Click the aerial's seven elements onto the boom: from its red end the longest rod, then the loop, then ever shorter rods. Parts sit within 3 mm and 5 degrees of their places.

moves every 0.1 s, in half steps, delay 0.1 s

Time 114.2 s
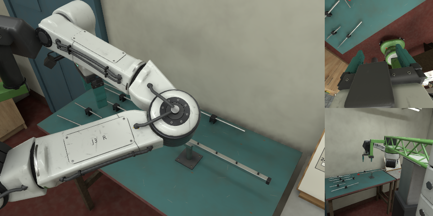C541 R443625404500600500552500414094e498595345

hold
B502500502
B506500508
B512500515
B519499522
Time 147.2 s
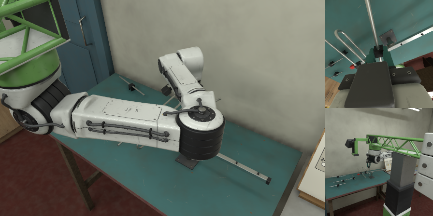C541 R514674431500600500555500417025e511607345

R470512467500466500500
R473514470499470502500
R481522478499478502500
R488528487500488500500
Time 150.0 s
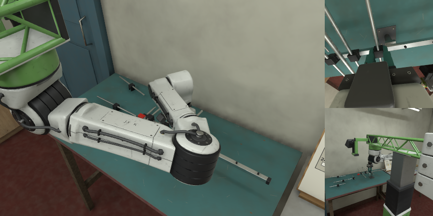C541 R506689422500600500579500438026e508615337

R500488500
hold
hold
R500488500500500500525
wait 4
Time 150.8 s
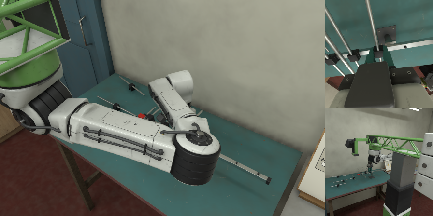C541 R506689422500600500579500438025e508615337

hold
hold
hold
hold
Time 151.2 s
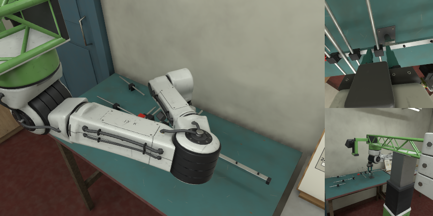C541 R506687423501600501579500438045e508614337

hold
hold
hold
R497472501500498500500
R491442507500496500500e506460507
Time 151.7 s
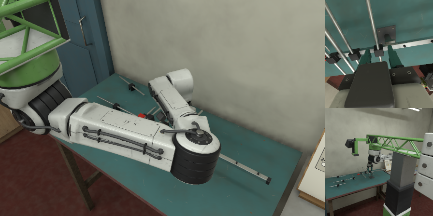C541 R506687422500600500579500438050e508614337

R476426523500486500500e512450524
R459432540499476502500e518452543
R446456552499468502500e519474561
R441482559500462500500e519494574
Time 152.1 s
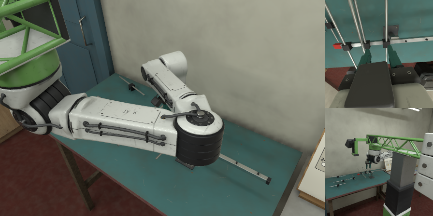C541 R500673428500600500586500449050e510605342

R437496563500460500500e518500582
R435502563500462500500
R436506561500462500500
R438512562500462500500
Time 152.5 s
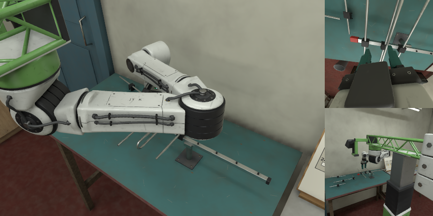C541 R486672442500600500597500475050e514605358

R437524563500462500500
R437532563502462501500e496518588
R436536561502462501500
R436538561500460500500
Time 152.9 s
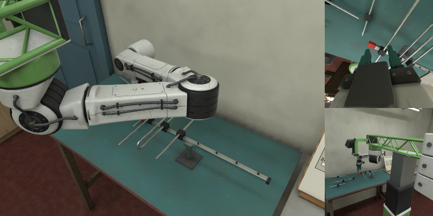C541 R473678455500600500600500503050e514608378

R438538562500460500500
R438536562502462501500
R438536562502462501500
R435538563500462500500e463520589
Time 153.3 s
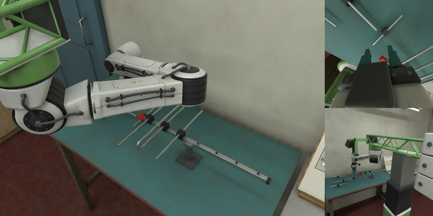C541 R460686468500600500595500532050e510614397

R435536563500462500500e460514585
R436536561500462500500e456516581
R438536562502462501500e451520577
R438536560502462501500e448520572
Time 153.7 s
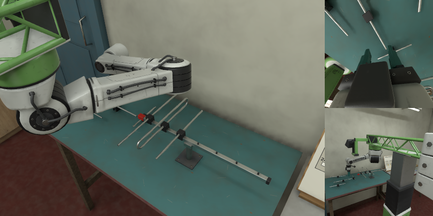C541 R446694482500600499582501557050e502618416

R442534555502466501500e449518564
R450532547502470501500
R465530536503476499500
R475526527501484498500
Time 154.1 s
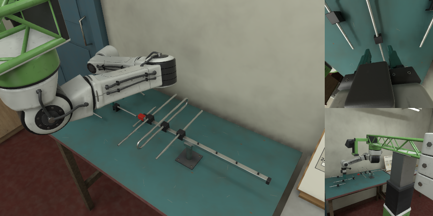C541 R435701493500600500566501575050e491622429

R486516514500492500500
hold
hold
hold
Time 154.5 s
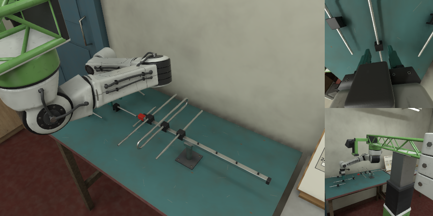C541 R432704496500600500562500579050e487624433

R500520500
R501538498
R501542498
R500532500
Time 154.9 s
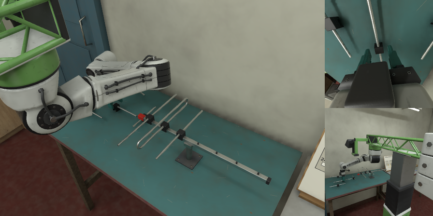C541 R432710495500600500562500579050e486627433

R500518500
hold
hold
R500500500500500500460
R500500500500500500460
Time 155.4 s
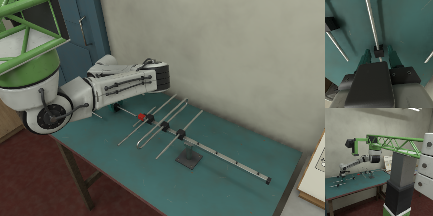C541 R433713496500600500562500579050e486629433

R500500500500500500460
hold
hold
R498498499500500500460
R498498499500500500464e501492503
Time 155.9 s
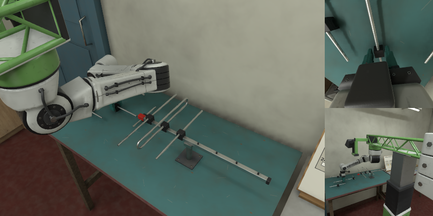C541 R433713496500600500562500579032e486629433

hold
hold
hold
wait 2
R503472499500502500500
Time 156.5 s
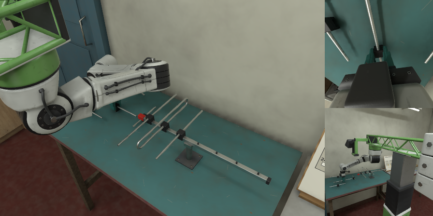C541 R432713495500600500562500579025e486629433

R507442494500504500500
R520418482500510500500
R532412467500516500500e546448464
R544410457500522500500e553444452
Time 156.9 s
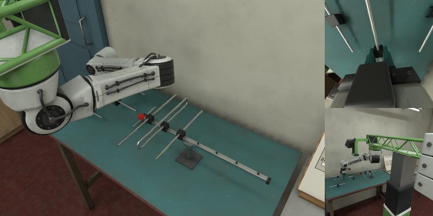C541 R435700493500600500566500575025e489624431

R551416451498526499500e551450445
R560430444497530501500e551460434
R568446436497534501500e551464423
R572458429498536499500
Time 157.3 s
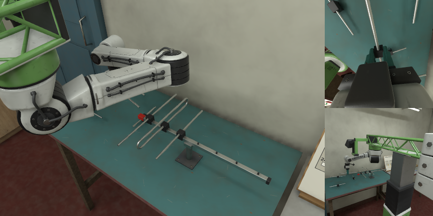C541 R447684482500600500579500561025e500613419

R575464428500538500500
R575470428500538500500
R575472428498538499500
R574470430498538499500e525476402
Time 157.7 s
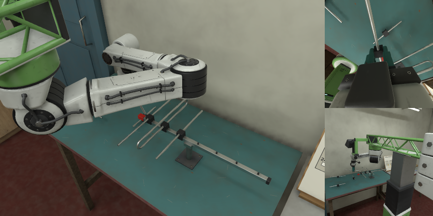C541 R462677467500600501593500537025e510609399

R574470430500538500500e520472398
R574474430500538500500e514474396
R573476428497538501500
R575476428498538499500
